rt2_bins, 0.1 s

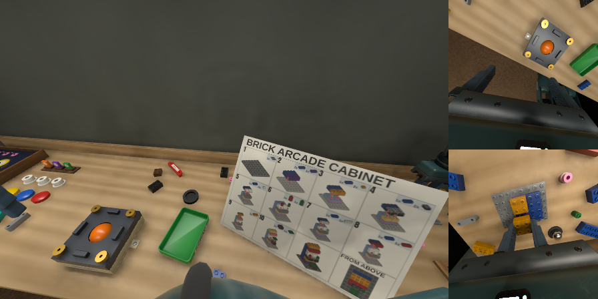R 353 -715 922, 0 0 -100, 29 96 0, 30. L 321 399 1102, 1 -1 -100, 0 -100 1, 110. Base. Camera 116 -12 1350, 80 -11 -59, -14 -99 0

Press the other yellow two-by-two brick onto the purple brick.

0 127 128 124 128 128 128 208 128 128 128 128 128 128 0 128 128 128
